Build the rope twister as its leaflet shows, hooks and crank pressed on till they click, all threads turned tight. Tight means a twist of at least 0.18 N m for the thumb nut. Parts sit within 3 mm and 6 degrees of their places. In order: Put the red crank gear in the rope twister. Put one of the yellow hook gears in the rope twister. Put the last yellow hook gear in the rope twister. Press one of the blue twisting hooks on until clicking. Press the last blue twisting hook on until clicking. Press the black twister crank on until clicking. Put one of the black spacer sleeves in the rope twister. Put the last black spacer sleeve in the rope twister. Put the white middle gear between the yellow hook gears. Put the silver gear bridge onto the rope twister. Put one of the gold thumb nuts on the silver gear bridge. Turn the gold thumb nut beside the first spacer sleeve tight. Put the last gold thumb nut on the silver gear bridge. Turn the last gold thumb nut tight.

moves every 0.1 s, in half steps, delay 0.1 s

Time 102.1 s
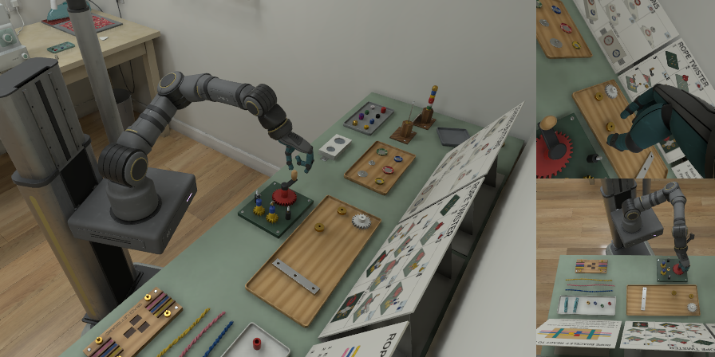C540 R525664456499600495595500469018t512518605i513560606m505536562e438633508

R558502490483454502500
R558504491482456500500
R558506491482456498500
R558508491482454498500
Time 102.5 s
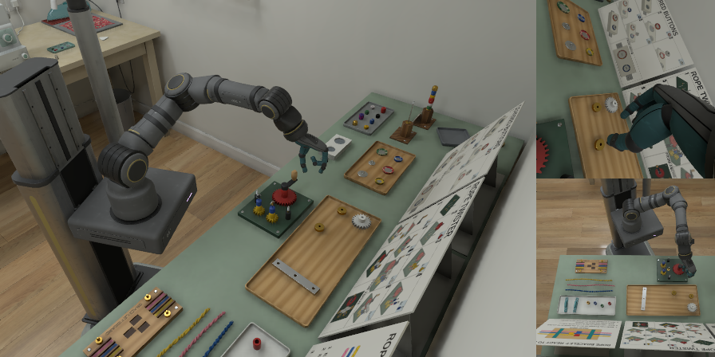C540 R534664454499599485600500495018t512518605i513560606m505536562e444632502

R558510491482454498500e536504462
R558514490483454496500e536508463
R558516490481454493500
R556520489483454494500
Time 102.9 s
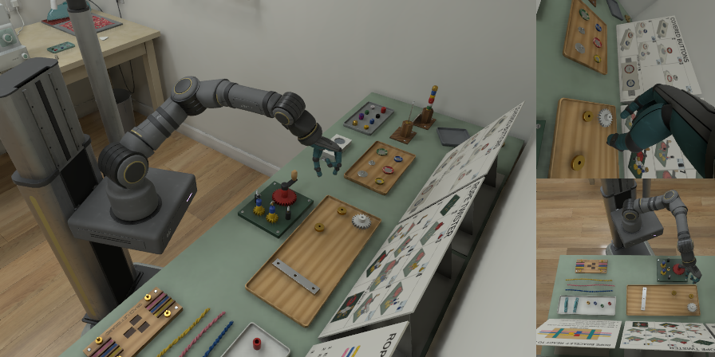C540 R544666453505597475598500520018t512518605i513560606m505536562e450632495

R556524489483454492500
R554528489483454492500
R554536489484454490500
R551550486484456488500
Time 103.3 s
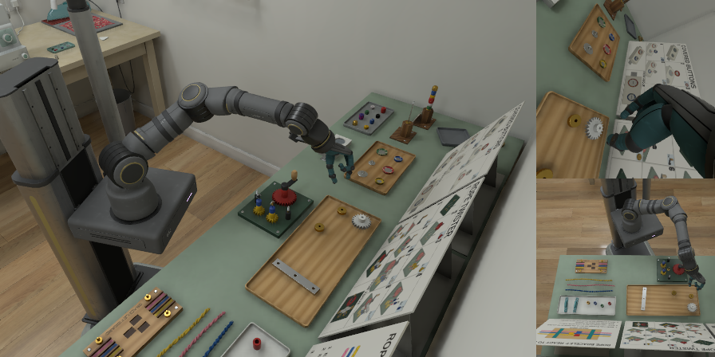C540 R553669451516593468590500544018t512518605i513560606m505536562e455633489

R549564485486458488500e534532461
R542576481490468491500e533540465
R534580478
R525572475
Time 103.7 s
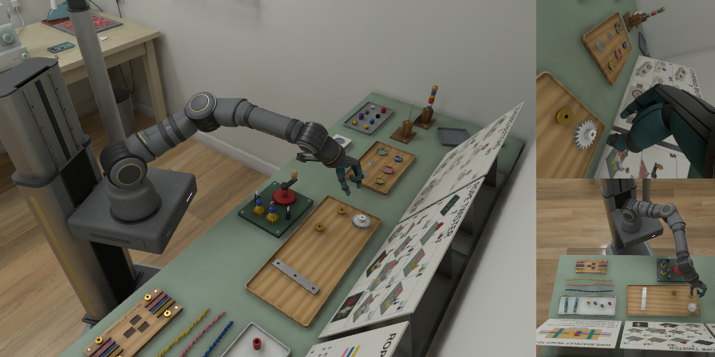C540 R562679449529590466577500564018t512518605i513560606m505536562e461638482

R520558478
R512536484
hold
hold
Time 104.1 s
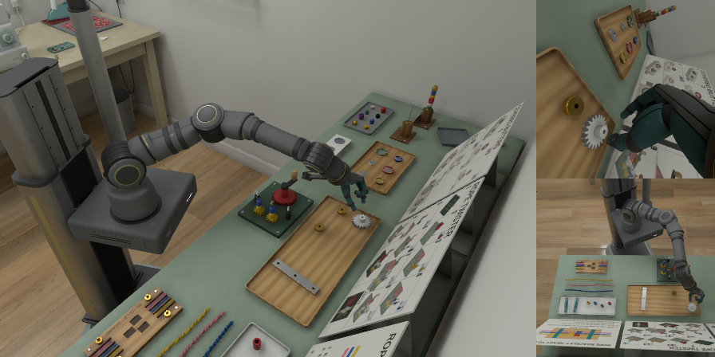C540 R566689446530589466575500566018t512518605i513560606m505536562e464643478

hold
hold
hold
R498498500
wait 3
R503510497
R506522491
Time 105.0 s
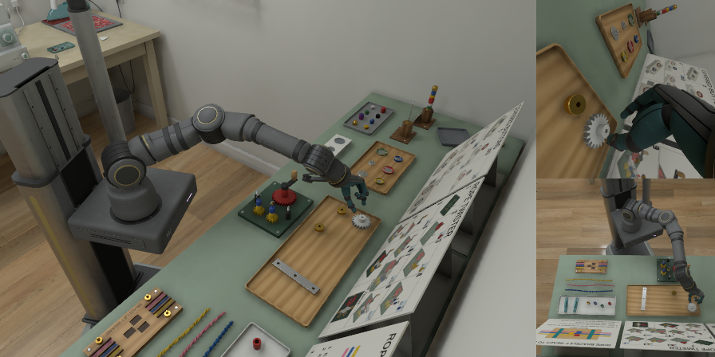C540 R566690446531589466575500566018t512518605i513560606m505536562e465643478

R510536486
R513542482
R512540484
R511530488
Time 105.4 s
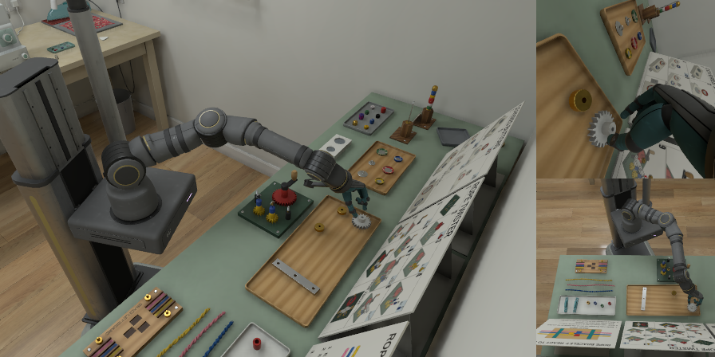C540 R567694444530589466575500566018t512518605i513560606m505536562e466645476

R506518491
R503508495
hold
Rt500505500i500495500
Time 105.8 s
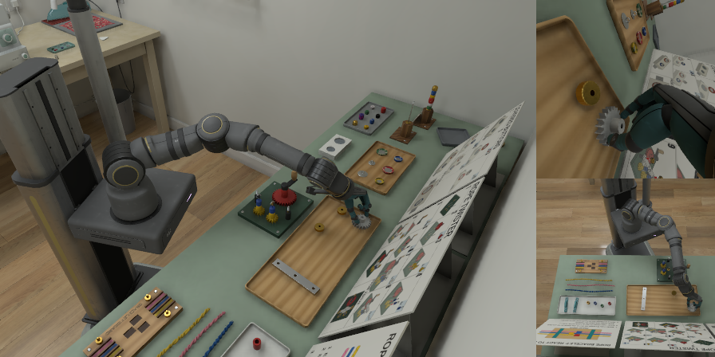C540 R569698443530589466575500566018t512518605i513560606m505536562e467648474

Rt500507500i500493500
Rt500507499i500492499
Rt500506499i500492499
Rt500505500i500493500
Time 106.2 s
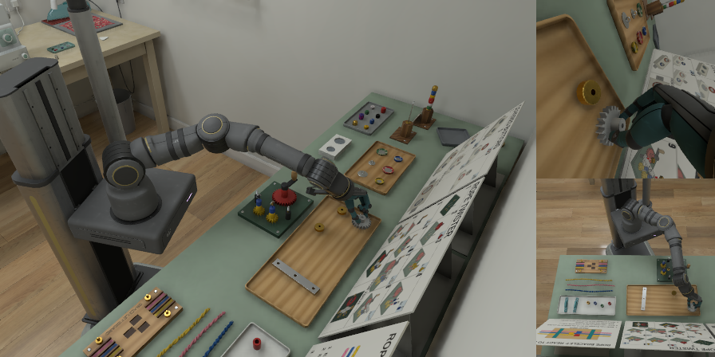C540 R569699443531589466575500566009t512524605i513554606m505536562e467648474

Rt501503499i501496499
Rt501507498i501493497m500500498
Rt501511496i502489495m500500497
hold
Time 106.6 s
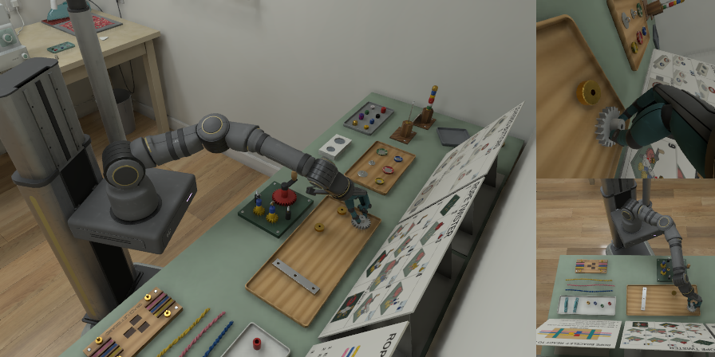C540 R569699443531589466575500566007t513524605i513552606m505536562e467648474

Rt501512497m500500497
Ri502490497
Rm500500497
hold
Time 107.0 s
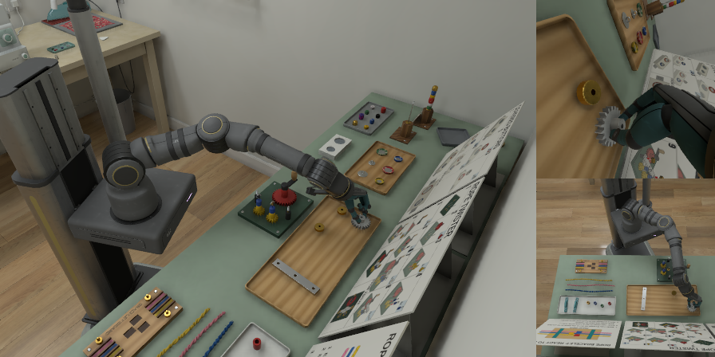C540 R569699443531589466575500566006t513525604i513551605m505537558e467648474

hold
R498482500500502500500t500510497m500500497
R494464501500504500500e495488511
R479440503500510500500e484472531
R459428506500518500500e470458554
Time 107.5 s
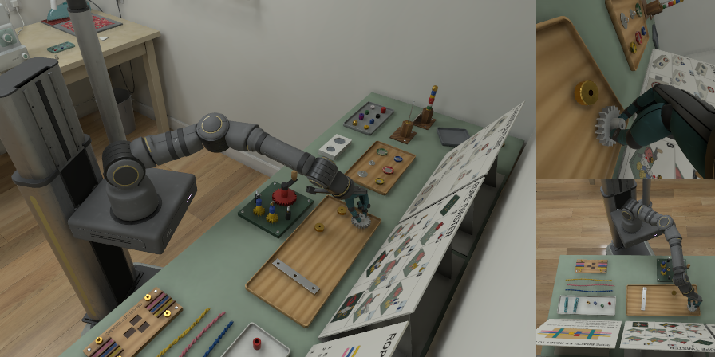C540 R569697443530589466575500566006t513526604i514552605m505537554e467647474

R431426514500528500500t501511497m500501499e450444585
R407432518500536500500e432440601
R388444522500540500500e416442609
R377456523502542500500e406454607
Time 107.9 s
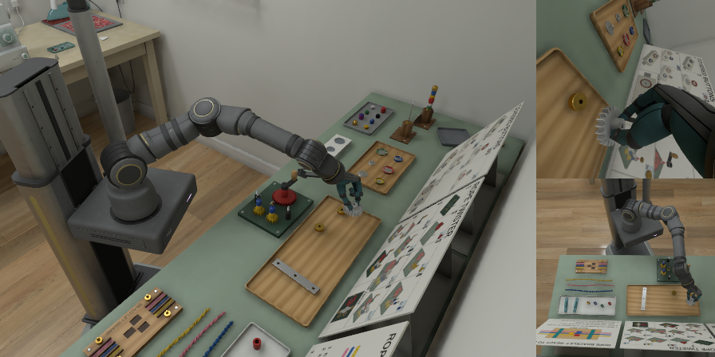C540 R560686444526589462583499556006t512526604i514552605m505537553e460639485

R371466524501542502500e401468601
R369476523501542502500e397482594
R369484523500544502500e394496589
R369492523500544502500e393512583
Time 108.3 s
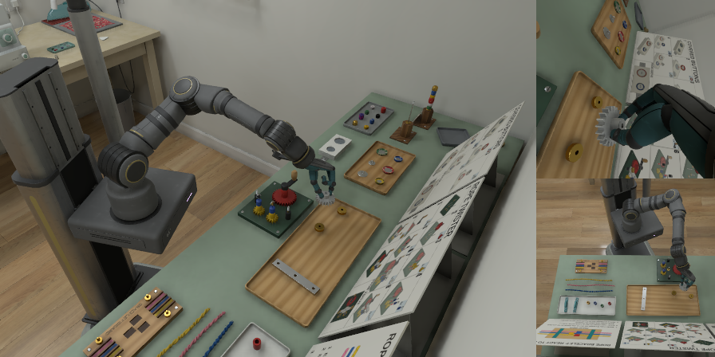C540 R540679448517589458593499536006t512526604i514552605m505538553e445633502

R373498522500544502500e395528577
R379506522500542502500e401542568
R394518519500538502500e414550557
R412526515500534502500
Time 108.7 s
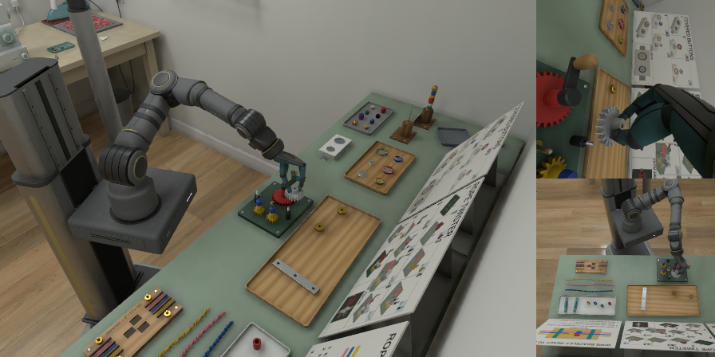C540 R519679452507589455599499513006t512526604i514552605m505538553e428635514

R440534510500526502500
R464534504500518502500t502511497
R484526500500510502500
hold
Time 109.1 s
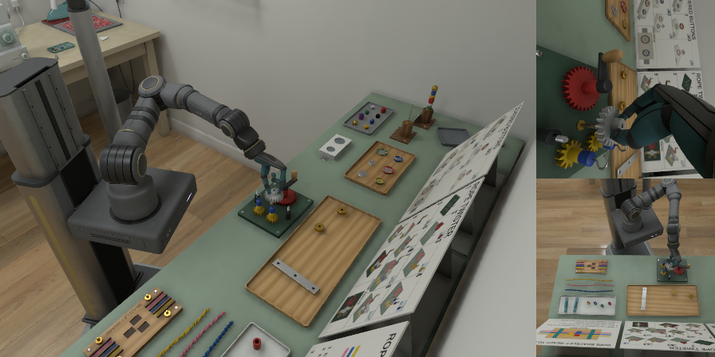C540 R506683454499589455600499497006t512526604i514552605m505538553e418643520

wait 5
R502500499
hold
hold
hold
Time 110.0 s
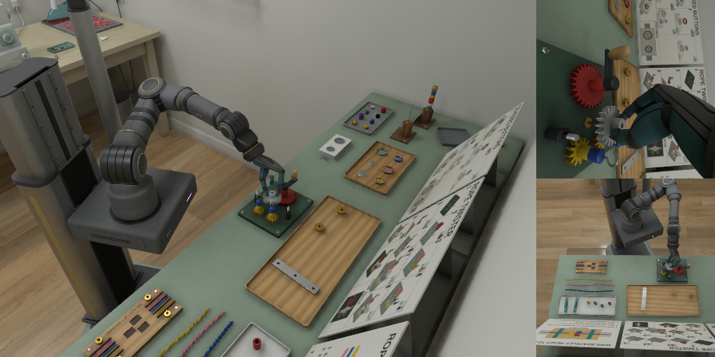C540 R506685454498589454600500495007t513526604i514552605m505538553e418644521

R501500496
R501504496
R501510494
R501514496
R501514496
R500514498
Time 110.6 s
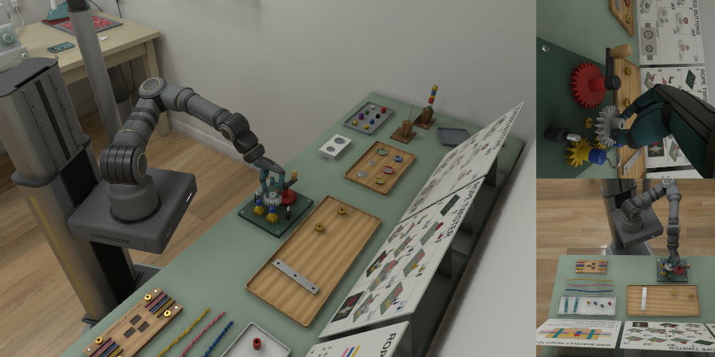C540 R506686454498589454600500495007t513526604i514552605m505538553e418644521

R500514498
R500514498
R500514498
R500514498
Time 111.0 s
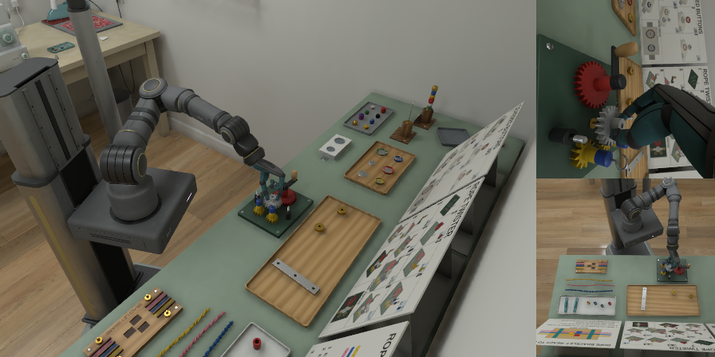C540 R506689454498589454600500495007t513526604i514552605m505538553e418644521

R500514498
R500514498
R500514498
R500514498
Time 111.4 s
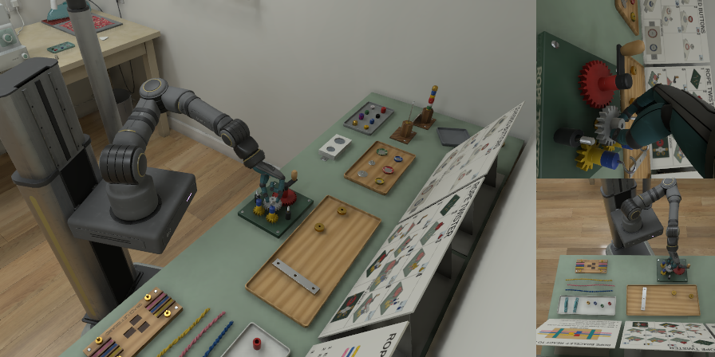C540 R506691454498589454600500495007t513526604i514552605m505538553e418644521

R500514498
R500514498e501512502
R500514498e501512502
R500514498
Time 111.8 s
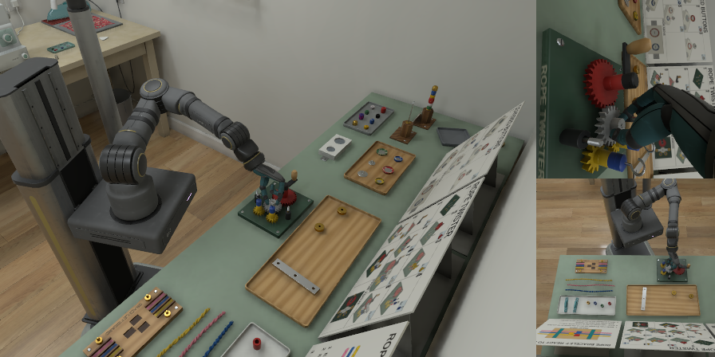C540 R506693454498589454600500495007t513526604i514552605m505538553e419645521

R502514499
hold
hold
R500500498
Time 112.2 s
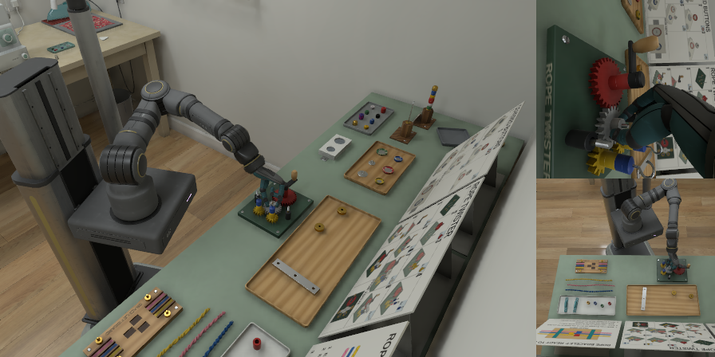C540 R506696454498589454600500495007t513526604i514552605m505538553e419646521

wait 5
Rt502508498i501493498
Rt500502499i500498499
Rt500499500i500501500
Rt500499500i500501500
Rt500498500i500502500
Rt500498500i500502500
Rt500495500i500506500m500500502
Ri500507500m500499505
Ri499507500m500500505
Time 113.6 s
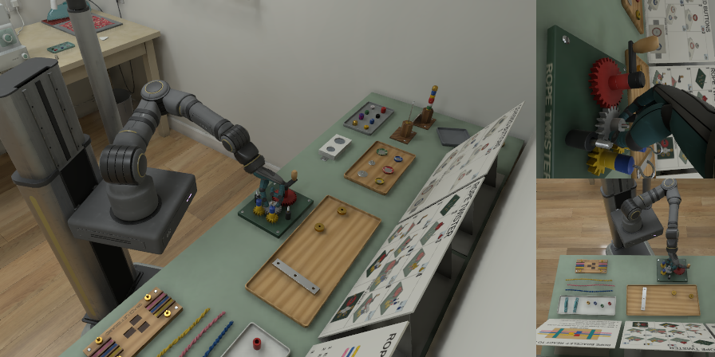C540 R506696454498589454600500495012t513522604i513555605m505538554e419646521

Rt500499500m500500505
R502496500i499501500m500500504
R501480506i500498500m500499503
R503460513m500500502
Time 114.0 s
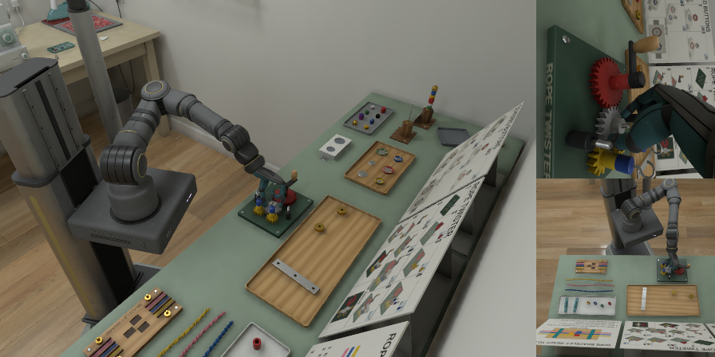C540 R506696454498589454600500495018t513519604i513562605m505537560e419646521

R503430513502496499500
R506412499506488499500t500498500i500501500
R509410465515476499500e524418463
R515420432518466500500
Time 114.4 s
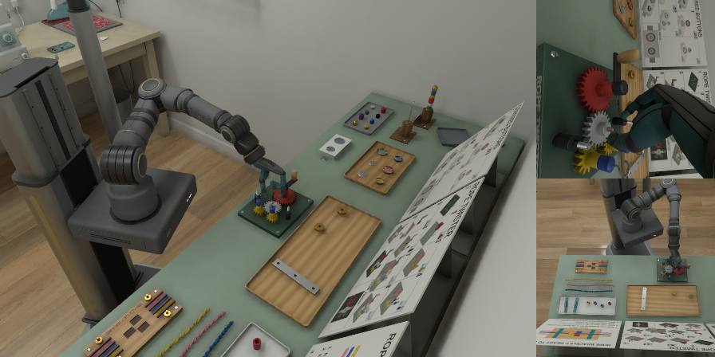C540 R506687456499589455600500497018t513518604i513560605m505537562e417643521

R518442401522460501500
R519458387524456502500
R521474380524456504500
R522484378524456504500e591420347
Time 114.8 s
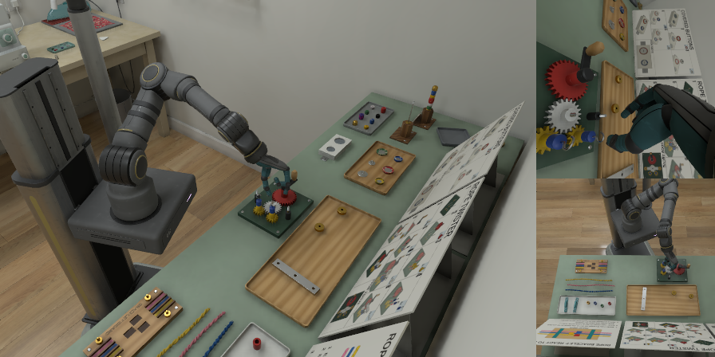C540 R509676444506594466599500517020t513517604i513561605m505537562e427625508

R522494376523456506500e594450342
R522500376523454506500e595480338
R521508373521454507500e596510336
R521518371520456509500e594538336
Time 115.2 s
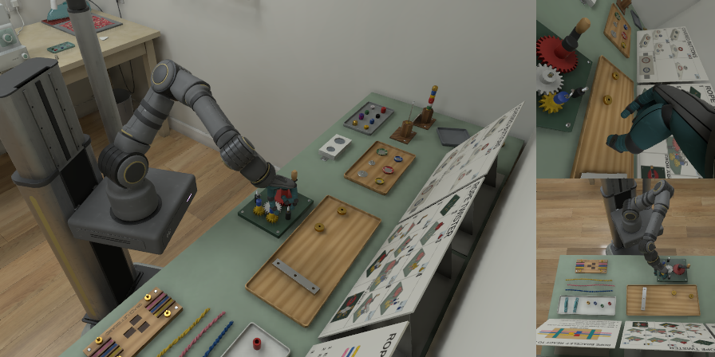C540 R513675425509598481591500541020t513517604i513561605m505537562e442615483

R521534373520458511500e586566334
R519548381520460511500e572584332
R515562399518464511500
R509568420514470510500
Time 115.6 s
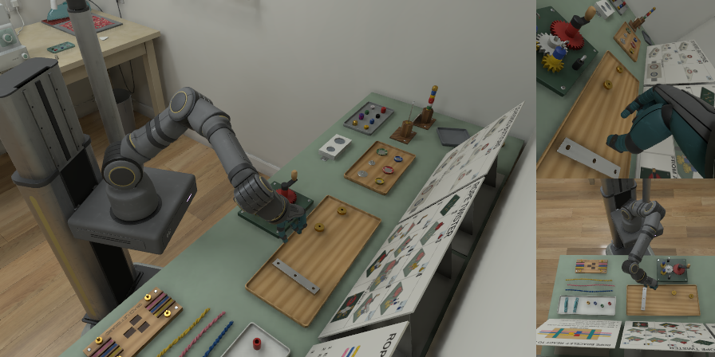C540 R517679406505600494578500562020t513517604i513561605m505537562e457623457

R506564450509480506500
R503554472505488503500
R500534490
hold
